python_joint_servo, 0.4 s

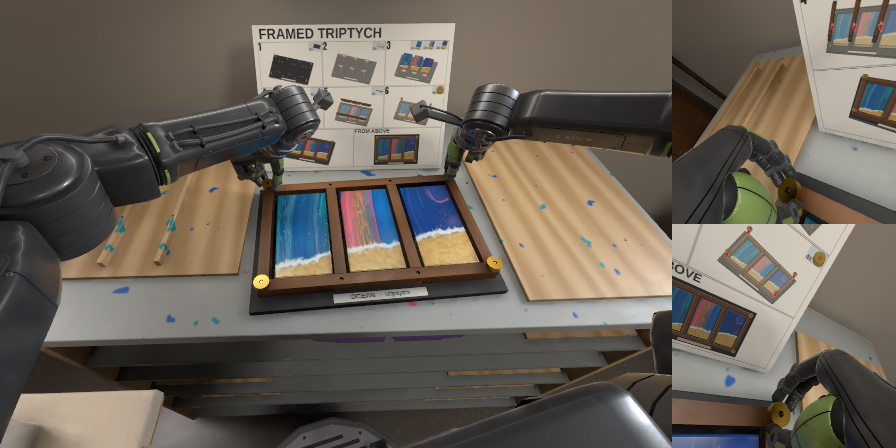R joints 109 63 -122 102 -123 66 -96, 528 -398 55, -1 0 -100, 81 -58 -1, 19, tips 15 30 124, 23 64 124, 6 64 124, -10 41 58, -21 40 53. L joints 91 -4 -100 60 60 -91 105, 598 -16 56, 0 0 -100, -77 -64 -1, 19, tips 15 -30 124, 24 -64 125, 7 -64 125, -10 -40 64, -21 -39 58. Torso joints 380. Base. Head -16 50. Camera 97 -23 495, 62 -17 -77, -27 -96 0
right.servo_j([1.911, 1.104, -2.134, 1.779, -2.142, 1.152, -1.668])
right.gripper.move(0.019)
right.move_thumb(0.015, 0.030, 0.124)
right.move_index(0.023, 0.064, 0.124)
right.move_middle(0.006, 0.064, 0.124)
right.move_ring(-0.010, 0.041, 0.058)
right.move_little(-0.021, 0.040, 0.053)
left.servo_j([1.593, -0.062, -1.750, 1.048, 1.046, -1.583, 1.834])
left.gripper.move(0.019)
left.move_thumb(0.015, -0.030, 0.124)
left.move_index(0.024, -0.064, 0.125)
left.move_middle(0.007, -0.064, 0.125)
left.move_ring(-0.010, -0.040, 0.064)
left.move_little(-0.021, -0.039, 0.058)
torso.move(0.380)
base.move(0.000, 0.000, 0.000)
head.move(-0.272, 0.871)

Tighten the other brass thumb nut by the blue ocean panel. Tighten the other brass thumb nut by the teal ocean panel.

right.servo_j([1.885, 0.989, -2.118, 1.712, -2.089, 1.367, -1.348])
right.gripper.move(0.004)
right.move_thumb(0.016, 0.041, 0.121)
right.move_index(0.022, 0.060, 0.123)
right.move_middle(0.006, 0.060, 0.123)
right.move_ring(-0.010, 0.041, 0.057)
right.move_little(-0.021, 0.041, 0.052)
left.servo_j([1.586, 0.070, -1.720, 1.234, 0.975, -1.418, 1.594])
left.gripper.move(0.004)
left.move_thumb(0.016, -0.040, 0.122)
left.move_index(0.023, -0.058, 0.124)
left.move_middle(0.006, -0.057, 0.123)
left.move_ring(-0.010, -0.040, 0.060)
left.move_little(-0.021, -0.040, 0.055)
torso.move(0.379)
base.move(0.000, 0.000, 0.001)
head.move(-0.270, 0.871)
